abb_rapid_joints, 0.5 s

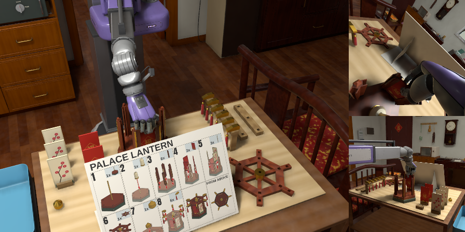R joints 14 89 177 15 -60 -27, 778 -121 979, -9 0 -100, 98 17 -9, 1, tips 16 40 122, 22 57 121, 4 55 121, -8 31 78, -18 32 70. Torso joints 703. Base. Camera 1677 -376 1803, -72 28 -64, 37 93 -1
MoveAbsJ [13.6,88.8,177.3,14.8,-60.2,-27.4], vmax, fine, tool0;
g_MoveTo 1.2;
Set_thumb [16.5,39.6,122.2];
Set_index [22.2,56.9,120.8];
Set_middle [4.3,54.7,120.6];
Set_ring [-8.5,31.5,77.9];
Set_little [-18.0,31.9,70.1];
Set_torso [703.4];
Set_base [0.0,0.0,0.0];

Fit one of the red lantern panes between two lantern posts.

MoveAbsJ [13.7,90.1,176.8,14.6,-61.5,-27.0], vmax, fine, tool0;
g_MoveTo 13.0;
Set_thumb [16.1,31.9,121.1];
Set_index [22.7,66.3,121.3];
Set_middle [4.8,62.3,121.2];
Set_ring [-8.5,31.4,77.4];
Set_little [-17.4,32.1,70.5];
Set_base [-0.1,0.1,0.0];
